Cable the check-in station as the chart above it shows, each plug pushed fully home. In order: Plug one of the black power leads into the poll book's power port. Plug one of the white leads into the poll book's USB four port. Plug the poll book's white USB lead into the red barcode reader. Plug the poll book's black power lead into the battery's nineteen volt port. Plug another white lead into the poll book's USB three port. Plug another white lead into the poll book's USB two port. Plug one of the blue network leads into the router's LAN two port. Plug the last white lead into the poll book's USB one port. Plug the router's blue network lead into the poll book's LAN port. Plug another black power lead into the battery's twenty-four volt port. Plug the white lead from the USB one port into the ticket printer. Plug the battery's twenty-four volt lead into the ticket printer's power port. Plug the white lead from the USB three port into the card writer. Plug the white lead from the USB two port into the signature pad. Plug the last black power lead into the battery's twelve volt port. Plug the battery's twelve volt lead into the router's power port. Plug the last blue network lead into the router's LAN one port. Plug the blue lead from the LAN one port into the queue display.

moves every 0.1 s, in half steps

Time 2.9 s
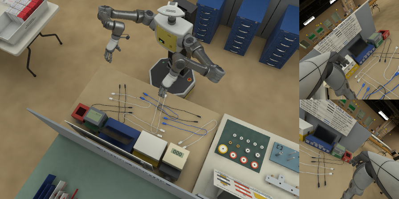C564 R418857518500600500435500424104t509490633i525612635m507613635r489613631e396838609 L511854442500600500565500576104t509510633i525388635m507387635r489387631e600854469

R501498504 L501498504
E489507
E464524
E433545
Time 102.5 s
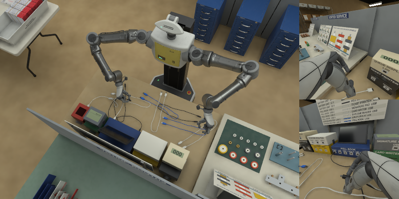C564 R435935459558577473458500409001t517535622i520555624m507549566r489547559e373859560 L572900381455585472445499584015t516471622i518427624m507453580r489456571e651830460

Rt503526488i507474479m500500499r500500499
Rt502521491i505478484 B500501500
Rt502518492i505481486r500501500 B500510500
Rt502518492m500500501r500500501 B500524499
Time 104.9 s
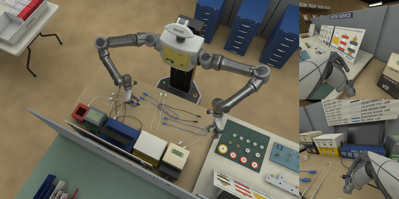C564 R455932446557577471455500411001t517534622i520554624m507548568r489547560e390861547 L587900372455585472446500584015t516471622i518427624m507453580r489456571e667830451

R559496427500534500500t502521492i504479485
R564496419498546501500t503525489i506476481e535596385
R564496424498554501500t503529487i506473478e551592369
R559496431498558501500t504532484i507471474
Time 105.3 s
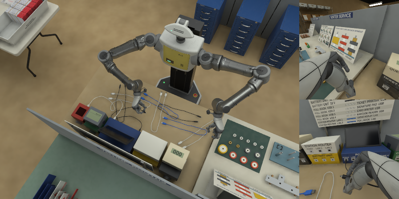C564 R467932429547577456431501428001t517534622i520554624m507548568r489547560e396879525 L587900372455585472446500584015t516471622i518427624m507453580r489456571e667830451

R554498440499560503500t505536481i509468470
R548498445499560503500t505539478i509466466
R543502448498560501500t505538478e599532374
R538508451498560501500t505538478e600494376
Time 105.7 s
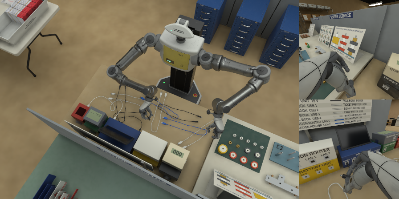C564 R477932415525577441407501463000t517536622i520555624m507548568r489547560e414891499 L587900372455585472446499584015t516471622i518427624m507453580r489456571e667830451

R530510453499560503500t505537479e601470382
R524514456501558502500t505536478e604458392
R519516459501558502500t505536478e605460407
R513518460501558502500t505536478e606466422
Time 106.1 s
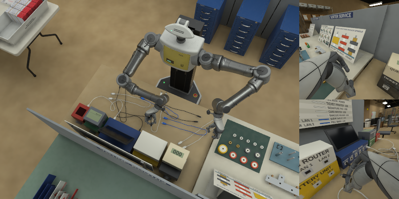C564 R481935405497576436400501505000t517537623i520556624m507548568r489547560e435884477 L587900372455585472446499584015t516471622i518427624m507453580r489456571e667830451

R507520462501558502500t505535478i510464465e603474437
R501522468500554500500t505535478e596480450
R499520471500544500500t505535478e583488464
R494520476500532500500t505535478e565494477
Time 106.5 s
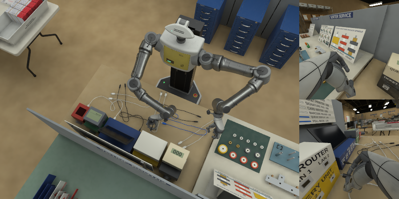C564 R481940397473576442409500542000t517537623i520557624m507548568r489547560e455880466 L587900372455585472446499584015t516471622i518427624m507453580r489456571e667831451

R489528474500516500500t505535479e550490483
R485532472t505535479e535490489
R489518483t505535479e520492492
Rt504534478
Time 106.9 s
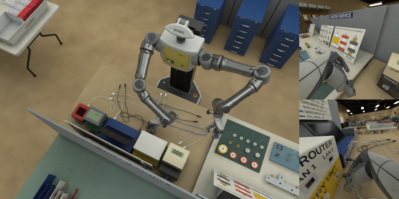C564 R478946392468576444413500549000t517537623i520557624m507548568r489547560e462878463 L587900372455585472446499584015t516471622i518427624m507453580r489456571e667830451

R499498503t504532481i509464468
Rt503528484i508467473m500501499r500500499
Rt502523488i507471478m500501498r500501498
Rt501518491i505475483
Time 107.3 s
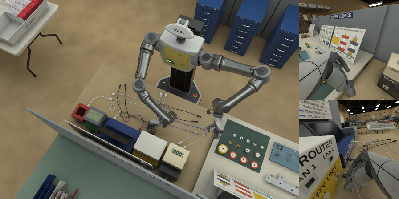C564 R478946392469576444413500549000t517537623i520557624m507549567r489548559e462878463 L587900372455585472446499584015t516471622i518427624m507453580r489456571e667830451

Rt501515493i505478486r500500499
Rt501517493m500500501r500499500
Rt501518492i504481487r500499501
Rt501519492
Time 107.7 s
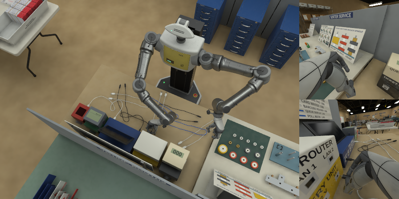C564 R478946392469576444413500549002t517534622i520554624m507549566r489547559e462878463 L587900372455585472446499584015t516471622i518427624m507453580r489456571e667830451

R499496503502500499500t501519493
R502494499509494495500t501519493e503486496
R505494497514488493500t502519493e502474495
R503494494511490494500t502521492i505480486m500499501
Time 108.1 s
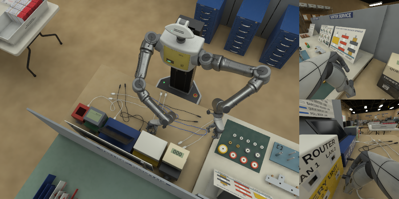C564 R479946391473580447411500545002t517534622i520554624m507549567r489547560e462875463 L587900372455585472446499584015t516471622i518427624m507453580r489456571e667830451

R498496492t502519493i504481488
R495498494t501519493
R495498496t501519492
R496496497t501519492i504482487
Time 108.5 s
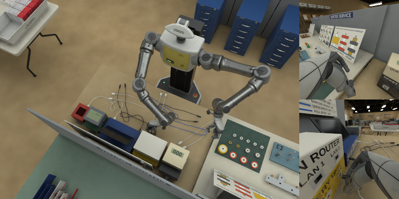C564 R479946389475582448410500543001t517534622i520554624m507548567r489547560e462874462 L587900372455585472446499584015t516471622i518427624m507453580r489456571e667830451

R497496499t502519492
R497498499t502519492
R496498497t502521491i505480485
Rt502525489i505477482
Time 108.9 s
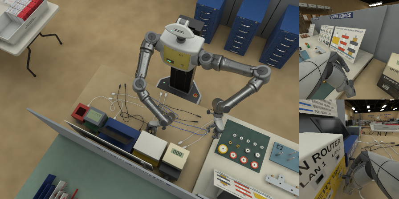C564 R479946389475582448410500543001t517534622i520554624m507548568r489547560e463874462 L588900372455585472446499584015t516471622i518427624m507453580r489456571e667830451

Rt503529487i506474479
Rt504533484i508471475
R496498497497500499500t504536481i508469471
Rt505539478i509467466
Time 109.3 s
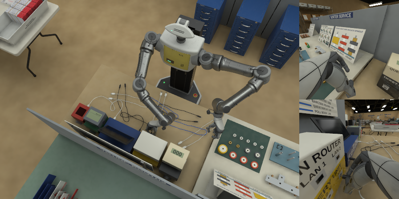C564 R479946389475582448410500543001t517534622i520554624m507548568r489547560e463874462 L587900372455585472446499584015t516471622i518427624m507453580r489456571e667830451

Rt505539478
R496498500t505538478
R499498507t505537478
R503498514t505537479
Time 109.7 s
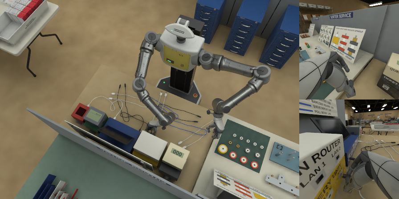C564 R479946389475581447410500543000t517536622i520556624m507548568r489547560e462874462 L587900372455585472446499584015t516471622i518427624m507453580r489456571e667830451

R505498513t504534480i509465468
Rt503529484i508467473m500501499r500501499
Rt502524488i506471479m500501498r500501498
Rt501519491i505475483
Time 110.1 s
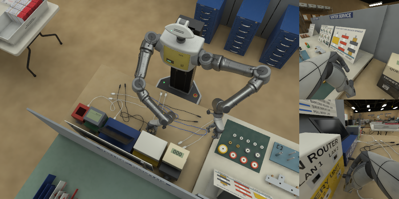C564 R479946390475581447410500543000t517536622i520556624m507549567r489547559e462874462 L587900372455585472446499584015t516471622i518427624m507453580r489456571e667830451

Rt501516492i504479486r499500500
Rt501518492m499500501r500500501
R499498503502502499500t501518492i504481487
R498498501507508496500t502519492r500500501
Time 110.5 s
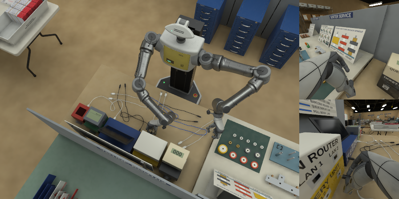C564 R479946390475582448410500543002t517534622i520554624m507549566r489547559e462874462 L587900372455585472446499584015t516471622i518427624m507453580r489456571e667830451

R497496499511514494500t502519493
R495496498507512496500t502519493
R496498497t502519493
R496498497500500500500t502519493
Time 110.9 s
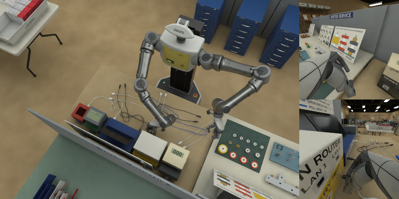C564 R479946390474585454413500550002t517534622i520554624m507549567r489547559e465874462 L587900372455585472446499584015t516471622i518427624m507453580r489456571e667830451

Rt502519493
R497498499t502519493
R496498497t502519493
Rt502519493
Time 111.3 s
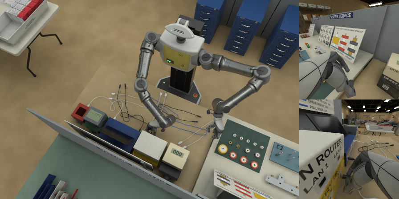C564 R478946389474585454413500550002t517534622i520554624m507549567r489547559e466874462 L587900372455585472446499584015t516471622i518427624m507453580r489456571e667830451

Rt502523490i505478484m500499501
Rt503527488i506475481
Rt503531485i507472477
Rt504534483i508470473
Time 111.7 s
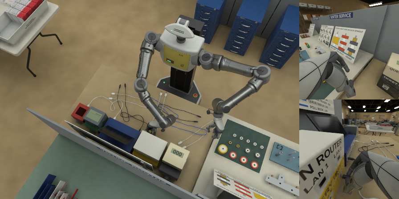C564 R478946389474585454413500549001t517534622i520554624m507548567r489547559e466874462 L587900372455585472446499584015t516471622i518427624m507453580r489456571e667830451

Rt505537480i509468469
R498498501t505539478i509466467
R502498508t505538478
R506498515t505537478i510465466
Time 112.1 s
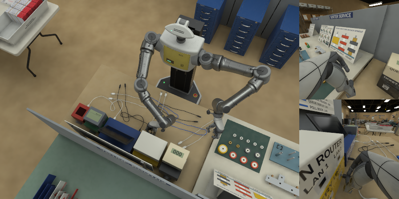C564 R478946389474585454413500550000t517536623i520556624m507548568r489547559e465874462 L587900372455585472446499584015t516471622i518427624m507453580r489456571e667830451

R505498513t504534480i509466468
Rt503529484i508469473m500501499r500500499
Rt502524488i506472479m500501498r500501498
Rt501519491i505477484
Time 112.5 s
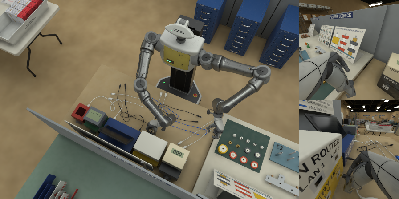C564 R479946391474585454413500550000t517536623i520556624m507549566r489547559e465874462 L587900372455585472446499584015t516471622i518427624m507453580r489456571e667830451

Rt501517492i504480486r500501500
Rt501518492i504481487m500500501r500500501
Rt501518492
R496496502502500499500t502519492
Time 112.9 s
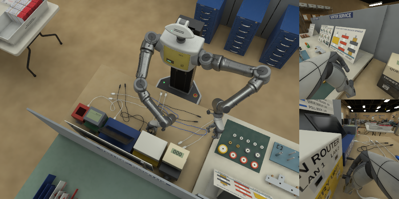C564 R479946391474585454413500550001t517534622i520554624m507549566r489547559e465874462 L587900372455585472446499584015t516471622i518427624m507453580r489456571e667830451

R496494500504500498500t502519493r500499501
R495494498t502519493m500500501
R496496497t502519493
R496498497t502519493
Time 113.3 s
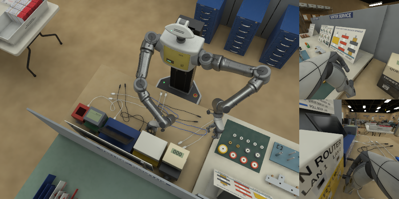C564 R478945390474586456413500550001t517534622i520554624m507549567r489546560e465874462 L587900372455585472446499584015t516471622i518427624m507453580r489456571e667830451

R497498499t502519493
R497498499t502519493
R496498497t502519492
Rt502519493
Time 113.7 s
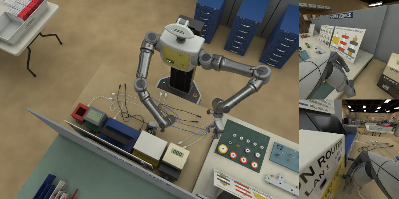C564 R478945389474586456413500550001t517534622i520554624m507549567r489546560e465874462 L587900372455585472446499584015t516471622i518427624m507453580r489456571e667830451

Rt502521491i505480486
Rt502525489i505477482
Rt503529487i506474479
Rt504534483i508470473
